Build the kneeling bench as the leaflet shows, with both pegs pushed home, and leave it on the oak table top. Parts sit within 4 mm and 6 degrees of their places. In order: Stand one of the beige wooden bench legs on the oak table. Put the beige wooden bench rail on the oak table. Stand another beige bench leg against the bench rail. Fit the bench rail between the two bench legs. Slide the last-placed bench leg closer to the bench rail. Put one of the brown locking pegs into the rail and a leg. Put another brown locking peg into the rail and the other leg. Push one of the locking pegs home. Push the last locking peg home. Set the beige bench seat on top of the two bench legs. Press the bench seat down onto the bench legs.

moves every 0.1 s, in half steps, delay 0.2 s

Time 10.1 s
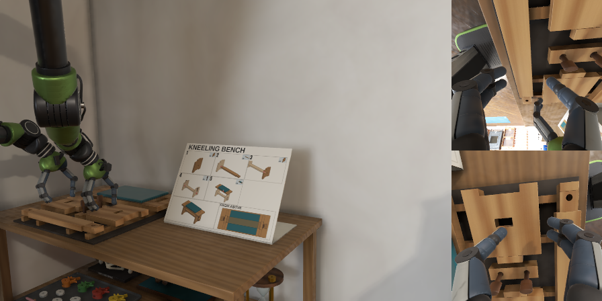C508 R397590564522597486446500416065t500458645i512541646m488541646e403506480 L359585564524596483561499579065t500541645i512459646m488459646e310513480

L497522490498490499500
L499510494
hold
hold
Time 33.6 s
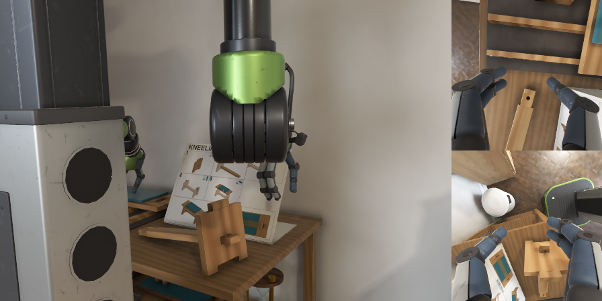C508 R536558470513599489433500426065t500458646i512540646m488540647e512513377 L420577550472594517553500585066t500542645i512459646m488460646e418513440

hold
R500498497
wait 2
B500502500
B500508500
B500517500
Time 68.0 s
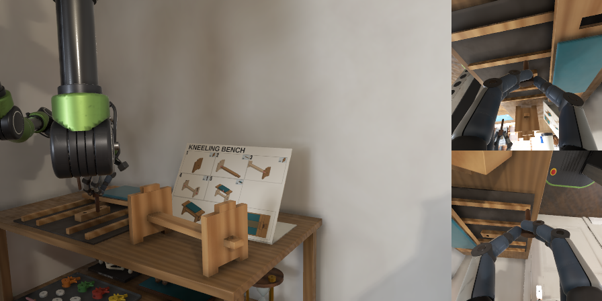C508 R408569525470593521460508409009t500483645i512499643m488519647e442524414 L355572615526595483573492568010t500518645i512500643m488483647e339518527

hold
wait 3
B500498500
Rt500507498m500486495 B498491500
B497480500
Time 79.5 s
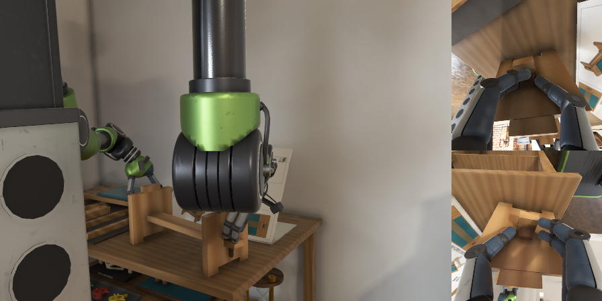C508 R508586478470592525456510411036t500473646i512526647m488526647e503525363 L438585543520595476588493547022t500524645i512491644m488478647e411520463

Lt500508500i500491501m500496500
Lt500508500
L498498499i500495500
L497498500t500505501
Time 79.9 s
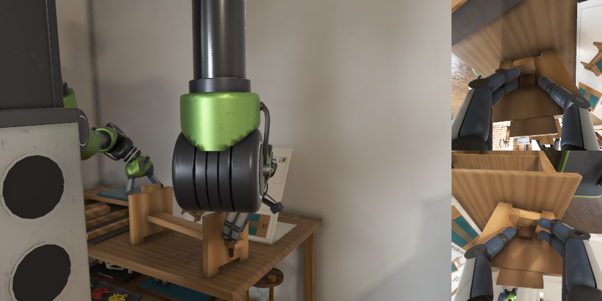C508 R508586478470592525456510411036t500473646i512526647m488526647e503525363 L438585543520595476588493547036t500530645i512478647m488476647e411520463

L496498502t500503501
L492498507
L488500509t500500501
L488498509t500499500
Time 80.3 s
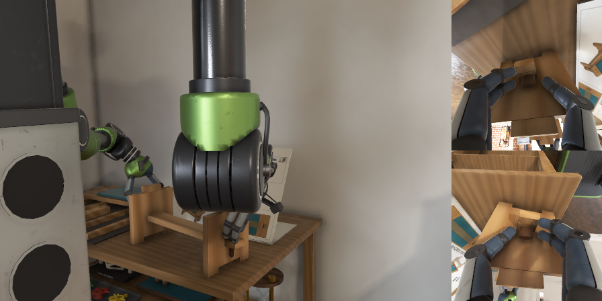C508 R508586478470592525456510411036t500473646i512526647m488526647e503525363 L438585543520595476588493547043t500535646i512474647m488474647e411520463

L493498505t500496500
Lt500493499
hold
Lt500496500
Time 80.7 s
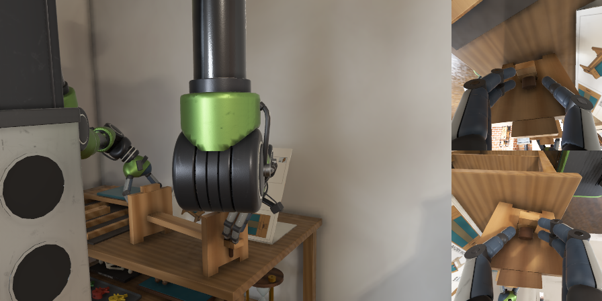C508 R508586478470592525455510411036t500473646i512526647m488526647e503525363 L436585545520595476588493547042t500534646i512474647m488474647e410519465

Lt500498500
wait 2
R510500500491512493500
R519500505483522489500
R518500509484524488500
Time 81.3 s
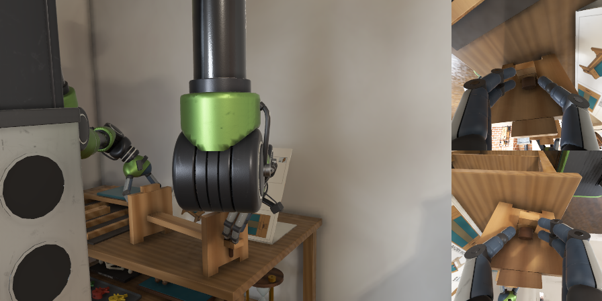C508 R508586478470592525456510411036t500473646i512526647m488526647e503525363 L436585545520595476588493547036t500528645i512474647m488474647e410519465

R508498509
R499498507
R493498505
hold
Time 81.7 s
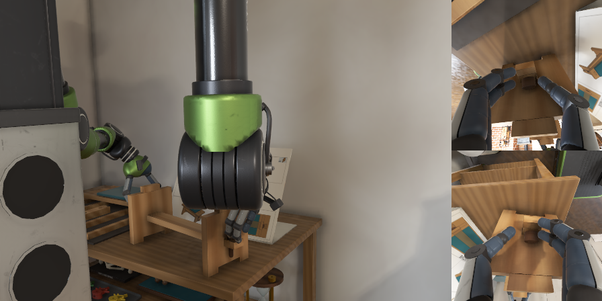C508 R511586479477595521447506416036t500473646i512526647m488526647e503526367 L436585545520595476588493547036t500527645i512474647m488474647e410519465

hold
hold
hold
hold
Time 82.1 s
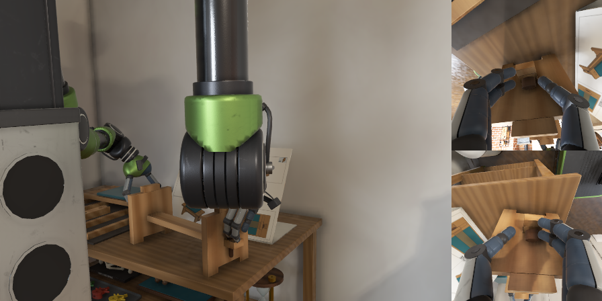C508 R510586480478595521446506416036t500473646i512526647m488526647e504526368 L436585545520595476588493547036t500527645i512474647m488474647e410519465

hold
L500498497
hold
hold
hold
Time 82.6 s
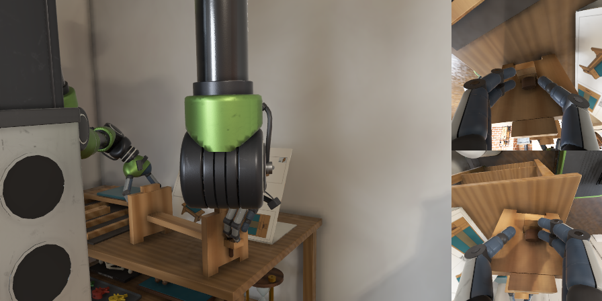C508 R510586480478595521446506416036t500473646i512526647m488526647e504526368 L436585545520595476588493547036t500527645i512474647m488474647e410519465

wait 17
R498500499
hold
hold
hold
hold
hold
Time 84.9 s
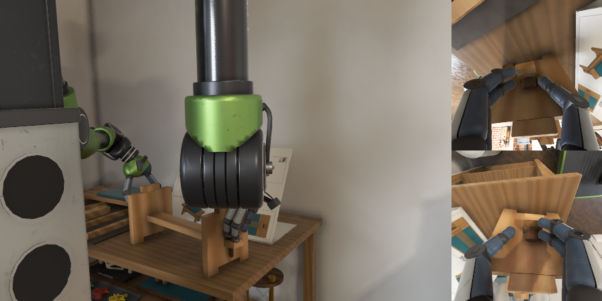C508 R510586480478595521446506416036t500473646i512526647m488526647e504526368 L436585545520595476588493547036t500527645i512474647m488474647e410519465

hold
R501498498
hold
hold
R502498497
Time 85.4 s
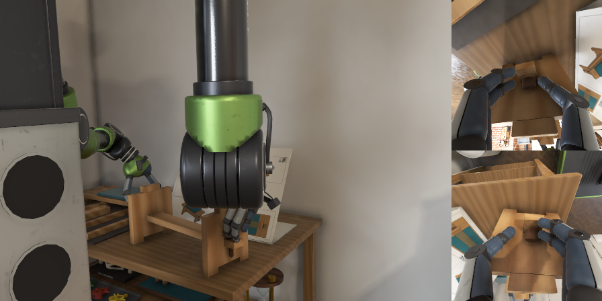C508 R510586480478595521446506416036t500473646i512526647m488526647e504526368 L436585545520595476588493547036t500527645i512474647m488474647e410519465

R505498494
R507498491
R509500489
R507500491
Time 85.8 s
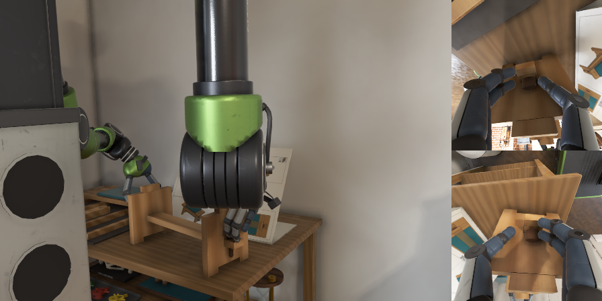C508 R511586480478595521446506416036t500473646i512526647m488526647e504526367 L436585545520595476588493547036t500527645i512474647m488474647e410519465

hold
hold
hold
hold
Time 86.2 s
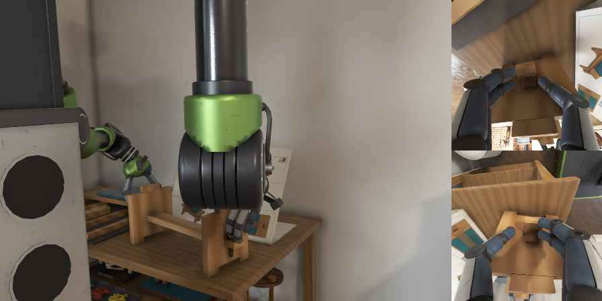C508 R511586479478595521446506416036t500473646i512526647m488526647e503526367 L436585545520595476588493547036t500527645i512474647m488474647e410519465

hold
R500498497
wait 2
R509478492 L493478505
R517454491 L487456513500498500500
R536428506497498500500 L484430530503494502500
R549414531494494498500t500496500i500504500m500504500 L487416546505486507500t500504500i500496500m500495500
R558412572491492493500t500488500i500512500m500513500 L497414572510472513500t500512500i500487500m500487500
R554418606488490486500t500486500i500514500m500514500 L510422594514458521500t500514500i500486500m500486500
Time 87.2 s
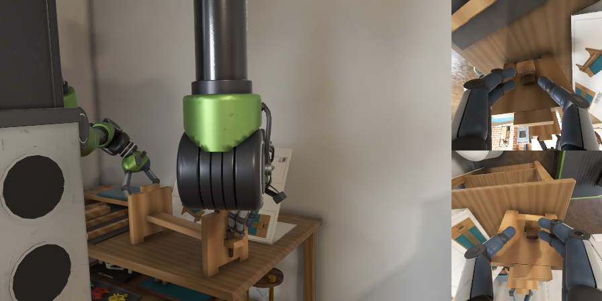C508 R514581478478595521446506416036t500473646i512526647m488526647e503526366 L435580547520595476588493548036t500527645i512474647m488474647e410519466

R530434633483490479500 L524442608520448526500i500489500
R501448646481492472500 L534462606520446529500
R466464639481498472500 L536480593520450526500
R446474623481504475500 L532488576518456522500
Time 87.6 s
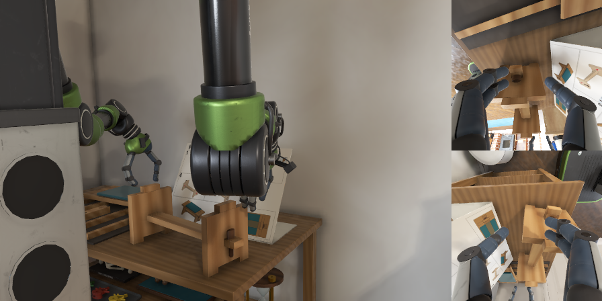C508 R522567495485598512451503413063t500459646i512540647m488539647e507523392 L435567563513598487575498566063t500541646i512461647m488461647e413516473

R437484598486510482500m500501500 L525492558515466517500m500499500
R443488575490510487500 L519494540513476513500
R456494552495510493500 L513496523508486509500
R470496535497508498500
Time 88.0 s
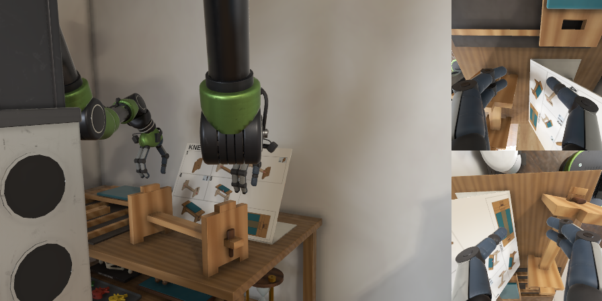C508 R514563515498600502450501413065t500458646i512541647m488540647e504516414 L440565576503600498557500582065t500542645i512459647m488460647e417513477

R482496519 L504496501
hold
hold
hold
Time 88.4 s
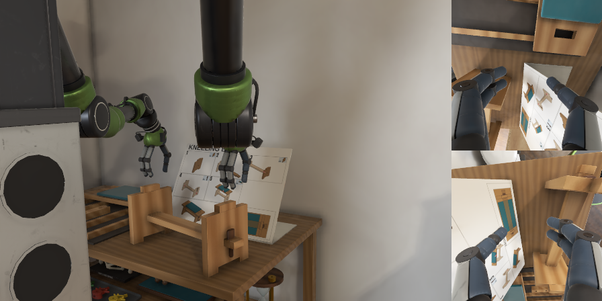C508 R510563521500600500447500415065t500458646i512541647m488541647e503513419 L441565578500600500554500584065t500542645i512459647m488459647e418513478

hold
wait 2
B500502500
B501507500
B502515500
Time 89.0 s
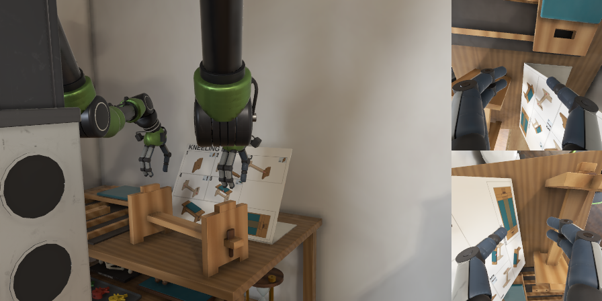C508 R509563521500600500446500416065t500458646i512541647m488541647e503513420 L441565578500600500554500584065t500542645i512459647m488459647e418513478

B503524500
B503532500
B504539500
B505546500
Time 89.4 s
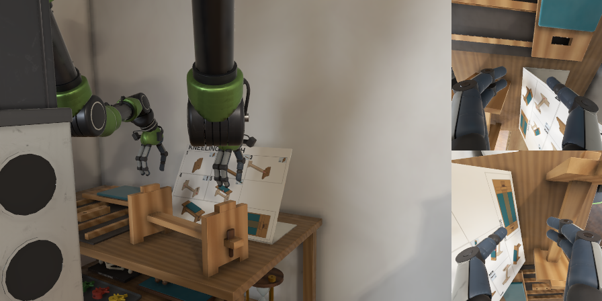C508 R503563527499600501446500416065t500458646i512541647m488541647e496513425 L435565584499600501554500584065t500542645i512459647m488459647e411513483

B506551500
B506556500
B507560500
B507563500
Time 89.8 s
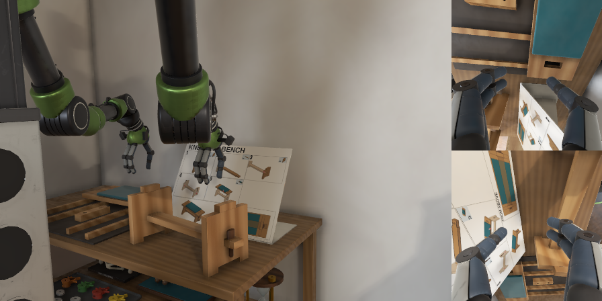C508 R486563540500600500446500416065t500458646i512541647m488541647e479513438 L418565597500600500554500584065t500542645i512459647m488459647e395513496

B507564501
B507565501
B507565500
B507563500
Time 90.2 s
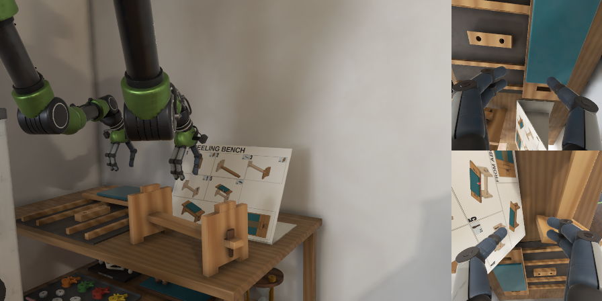C508 R465563556500600500447500415065t500458646i512541647m488541647e459513455 L397565613500600500554500584065t500542645i512459647m488459647e374513512

B507560500
R502498497500500500500 B507557500
B506552500
B505546500
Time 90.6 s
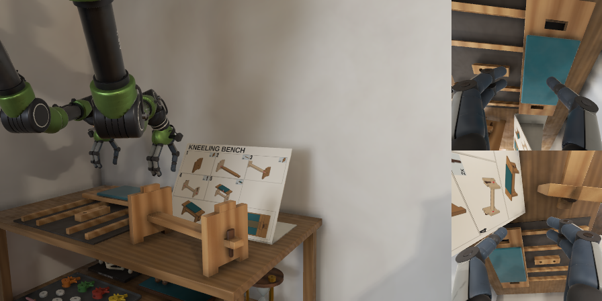C508 R447563570500600500446500416065t500458646i512541647m488541647e444513467 L379565627500600500554500584065t500542645i512459647m488459647e359513525

B504540500
R502498494 B503533500
B503525501
B502516500
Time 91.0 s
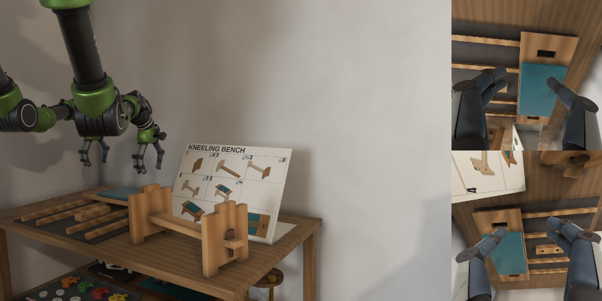C508 R433563582500600500446500416065t500458646i512541647m488541647e428513479 L365565639500600500554500584065t500542645i512459647m488459647e344513537

B501508500
hold
hold
hold
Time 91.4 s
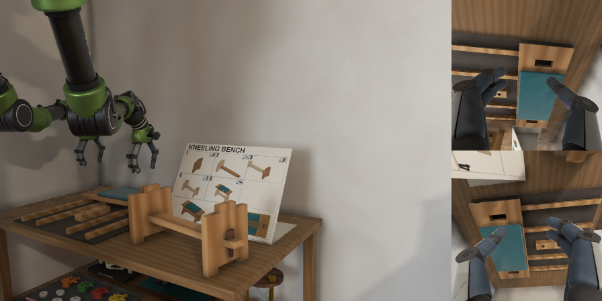C508 R428563586500600500447500415065t500458646i512541647m488541647e422513484 L360565643500600500554500584065t500542645i512459647m488459647e338513541

hold
hold
R498500499 L498500499
R501510496e500510503 L502508497e500510503
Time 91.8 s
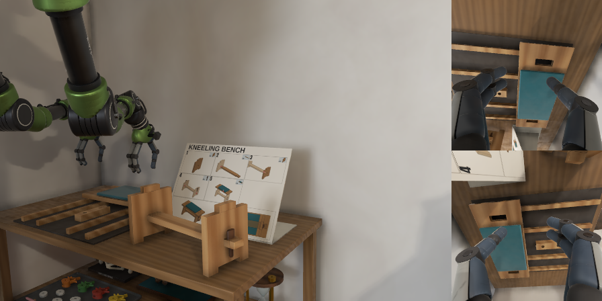C508 R429563585500600500447500415065t500458646i512541647m488541647e422513484 L360565642500600500554500584065t500542645i512459647m488459647e338513542

R504524495e500526503 L504522495e500524503
R504544495e500542503 L502542494e500542503
R501560498e500550503 L500558497e500550503
R498566499e500554503 L498566499e500554503
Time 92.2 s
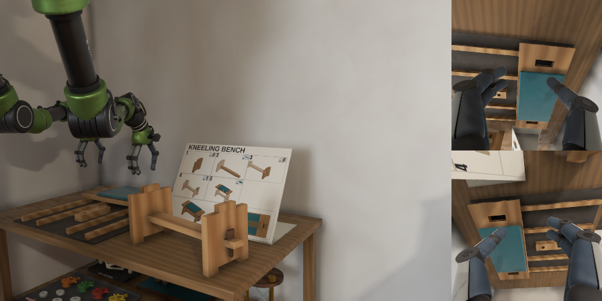C508 R429565585500600500447500415065t500458646i512541647m488541647e422514484 L360567642500600500554500584065t500542645i512459647m488459647e338514542

R498562499e500554503 L500562500e502554504
R500558497e500554503 L501556498e500554503
R501554496e500554503 L501552496e500554503
R501552496e500554503 L501550496e500554503
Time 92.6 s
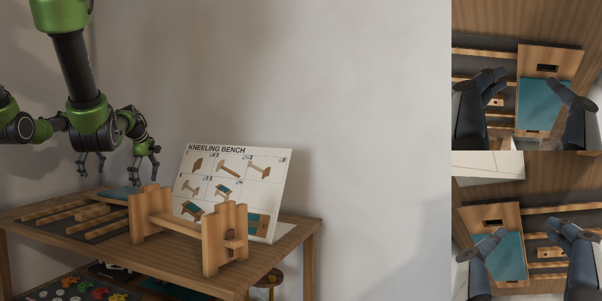C508 R428577586500600500447500415065t500458646i512541647m488541647e422525484 L360579643500600500554500584065t500542645i512459647m488459647e338525542

R501552496e500554503 L500552497e500554503
R501546498e500554503 L501546498e502554504
R501536498e501548506 L501536498e502548504
hold
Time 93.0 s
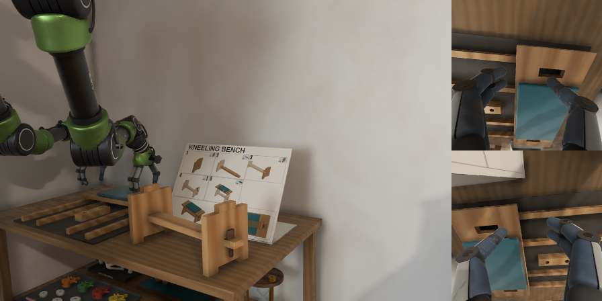C508 R429586585500600500447500415065t500458646i512541647m488541647e422534484 L360588642500600500554500584065t500542645i512459647m488459647e338534542

L500504497
L500498497
hold
hold
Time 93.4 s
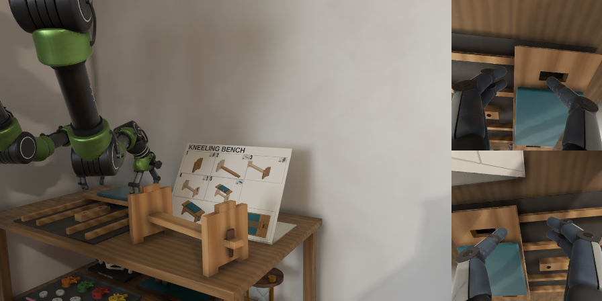C508 R429588586500600500447500415065t500458646i512541647m488541647e422538484 L360590643500600500554500584065t500542645i512459647m488459647e338538542

hold
R502496514 L507500495
R502496532 L513500493
R504494549 L513500493
R505498558
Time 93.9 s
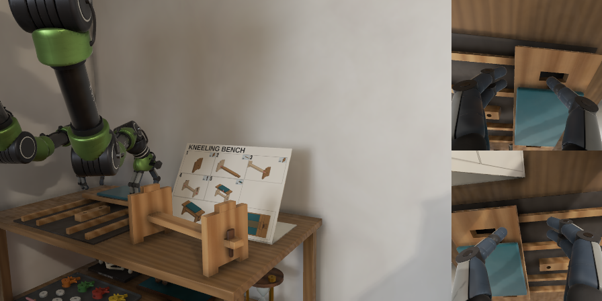C508 R429588586500600500447500415065t500458646i512541647m488541647e422538484 L360590642500600500554500584065t500542645i512459647m488459647e338538542

R506502553
R504508544
R503512528
R502512514
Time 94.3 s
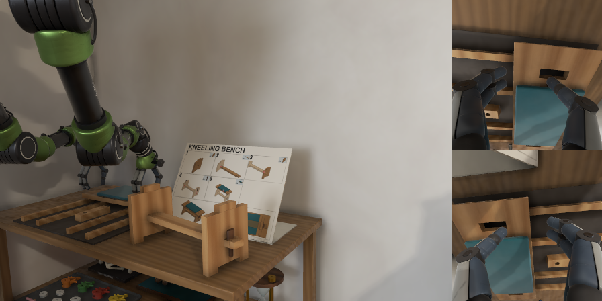C508 R429588596500600500447500415065t500458646i512541647m488541647e422530495 L362590642500600500554500584065t500542645i512459647m488459647e338538541

R501508506
hold
R501502498
hold
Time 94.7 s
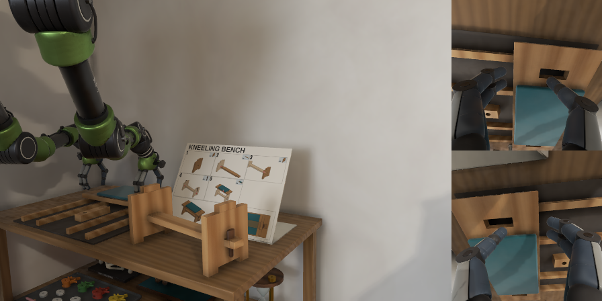C508 R429590599500600500447500416065t500458646i512541647m488541647e422528497 L362590642500600500554500584065t500542645i512459647m488459647e338538541

hold
hold
hold
R501508498
R502520497 L501500496
